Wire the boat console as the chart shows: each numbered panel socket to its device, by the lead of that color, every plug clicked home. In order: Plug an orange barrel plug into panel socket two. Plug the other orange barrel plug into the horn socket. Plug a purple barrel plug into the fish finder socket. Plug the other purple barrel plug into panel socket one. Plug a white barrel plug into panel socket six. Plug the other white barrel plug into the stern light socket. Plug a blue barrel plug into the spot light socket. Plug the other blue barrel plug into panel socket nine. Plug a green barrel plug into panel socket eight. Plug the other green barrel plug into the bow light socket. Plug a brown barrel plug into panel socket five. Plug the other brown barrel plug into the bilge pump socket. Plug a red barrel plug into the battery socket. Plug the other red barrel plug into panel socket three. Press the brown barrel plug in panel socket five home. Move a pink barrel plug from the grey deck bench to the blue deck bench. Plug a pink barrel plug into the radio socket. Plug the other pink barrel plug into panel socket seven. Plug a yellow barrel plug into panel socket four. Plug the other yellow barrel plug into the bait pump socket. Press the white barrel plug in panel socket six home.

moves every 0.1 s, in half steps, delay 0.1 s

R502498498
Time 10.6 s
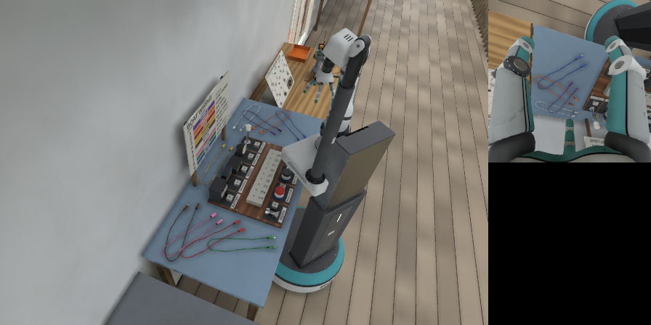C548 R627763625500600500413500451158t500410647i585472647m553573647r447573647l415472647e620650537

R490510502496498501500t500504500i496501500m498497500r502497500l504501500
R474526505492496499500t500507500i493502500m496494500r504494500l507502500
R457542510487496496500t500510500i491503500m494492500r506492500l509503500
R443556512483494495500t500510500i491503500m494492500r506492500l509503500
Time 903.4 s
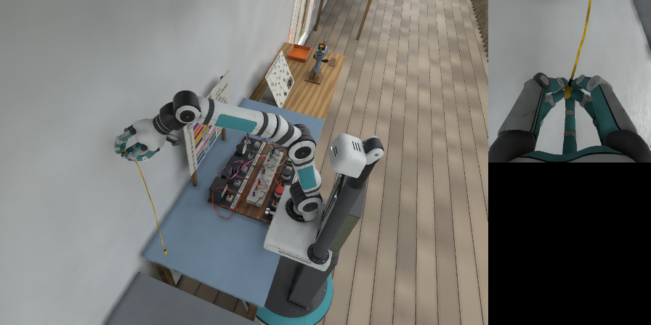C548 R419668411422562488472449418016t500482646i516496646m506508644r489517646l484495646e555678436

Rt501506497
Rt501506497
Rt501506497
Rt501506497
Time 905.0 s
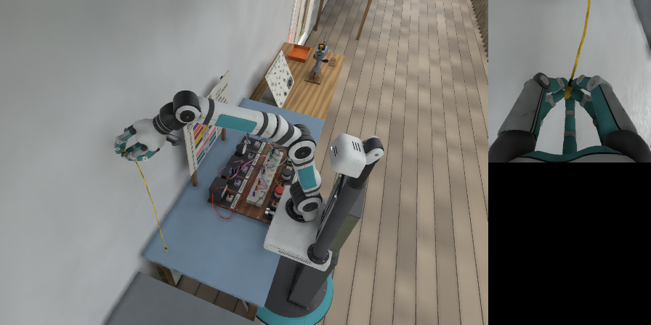C548 R419668411422562488472449418016t500482646i516496646m506508644r489517646l484495646e555678436

Rt501506497
Rt501506497
Rt501506497
Rt501506497
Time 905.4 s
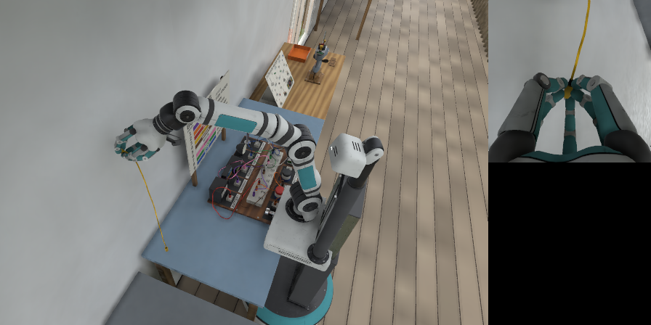C548 R419668411422562488472449418016t500482646i516496646m506508644r489517646l484495646e555678436

Rt501506497
R503500506t501506497
R504506513t501506497
R506514519t501506497
R506524519500500498500t501506497
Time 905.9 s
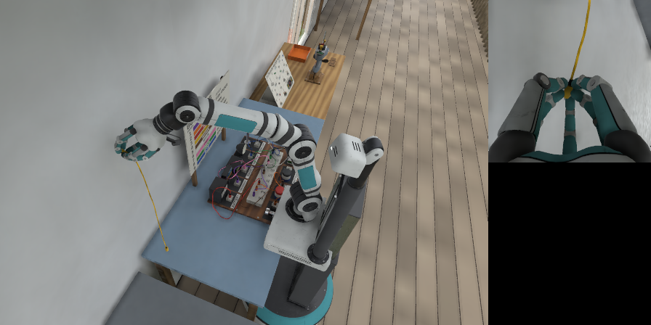C548 R418669412422562489472449418016t500482646i516496646m506508644r489517646l484495646e556678436

R505534517501500496500t501506497
R508542519501500496500t501506497
R513546526501500496500t501506497l506510495
R521550539501500494500t501506497
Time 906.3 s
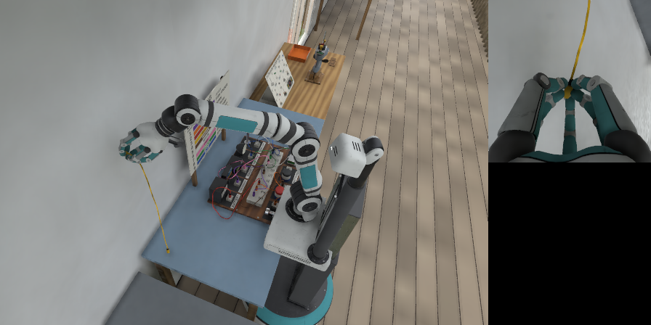C548 R419677416424564489471450418016t500482646i516496646m506508644r489517646l484495646e560677438

R527554550501498492500t501506497
R532560561502498489500t501506497
R535568569502498489500t501506497i484503491r508484490l507510495
R538576574502498489500t501506497r507485491l506509495
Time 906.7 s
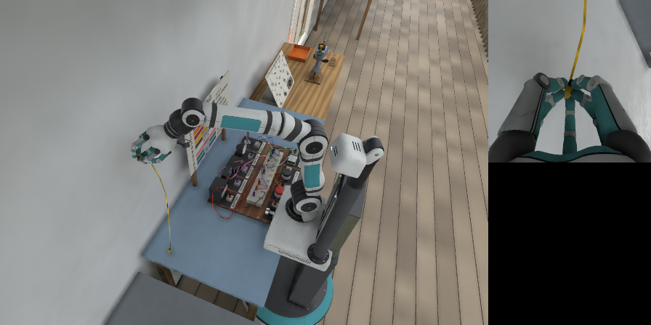C548 R424690426428568489469453417016t500482646i516496646m506508644r489517646l484495646e567676440

R539584580502498487500t501506497
R540592584502498487500t501506497r508484490l507510495
R542598588502498487500t501506497
R544600587504496487500t501506497
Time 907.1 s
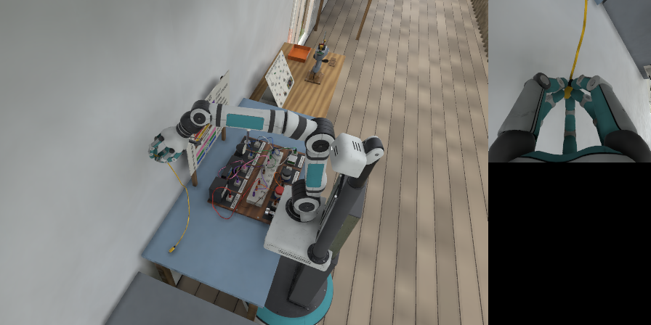C548 R433712446435575488466457416016t500482646i516496646m506508644r489517646l484495646e575675441

R546598585504496487500t502508496i482503489m496494496r508482489l508510494
R552598584503496485500t502509495i480504488m494492495r509481488l510511493
R559598579503494485500t502510495m494492494l511511492
R563596566503490485500t502509495
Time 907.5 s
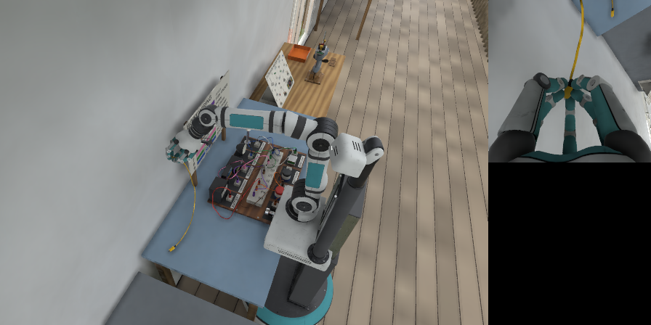C548 R442732462442580488466462414016t500482646i516496646m505508644r489517646l484495646e576675441

R568590551503488485500t502509495
R573584531504486487500t502509495
R576580515506484487500t502509495
R577578500506482487500t502509495l510512492
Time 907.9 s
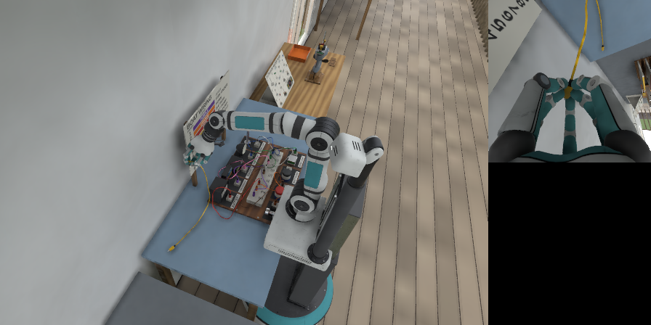C548 R457752474451586484470467411015t500482646i516496646m505508644r489517646l484495646e577675442

R574576482505480485500t502509495
R564576462507478484500t502509495
R549580444507476484500t502507496i482503489m496494496r508483489l508511494
R534580429507476484500t502508496i481504488m495493495r509481488l509511493
